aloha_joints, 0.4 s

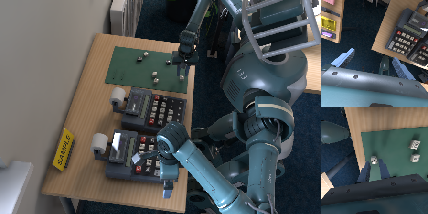R joints 101 64 -123 137 -103 71 -25, 298 -234 836, 0 0 -100, 99 15 0, 25. L joints 118 85 -90 116 -75 114 -138, 328 401 1066, 0 0 -100, 15 -99 0, 110. Torso joints 353. Base. Camera 353 849 1963, 2 -61 -79, -99 -11 7
[2.053, 1.488, -1.569, 2.018, -1.306, 1.984, -2.405, 1.00, 1.760, 1.114, -2.139, 2.384, -1.805, 1.240, -0.438, 0.23, 0.353, 0.000, 0.000, 0.000]

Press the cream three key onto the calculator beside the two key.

[2.053, 1.488, -1.569, 2.018, -1.306, 1.984, -2.405, 1.00, 1.690, 1.090, -2.163, 2.353, -1.883, 1.193, -0.417, 0.23, 0.353, 0.000, 0.000, 0.000]
